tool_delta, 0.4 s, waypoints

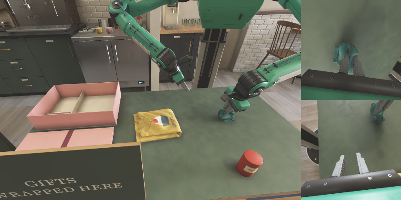R 186 422 661, 58 82 5, 7 1 -100, 30. L 372 484 541, -6 95 30, -17 -30 94, 12. Base. Camera 541, -1 61 79, 100 2 0

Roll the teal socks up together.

R500500500 L498482496478503493498 B500500500
